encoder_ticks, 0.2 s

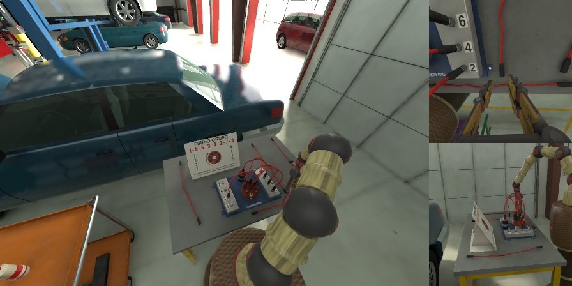R joints 56 32 40 71 -6 47 130, 337 -495 83, -16 10 -98, -2 -100 -9, 36. Torso joints 384. Base. Camera 53 160 1010, 66 -22 -71, -32 -95 0
2686,2413,2508,2853,1975,2579,3523,36,384,0,0,2048

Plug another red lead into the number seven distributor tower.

2699,2463,2507,2822,2042,2559,3457,36,384,0,0,2048
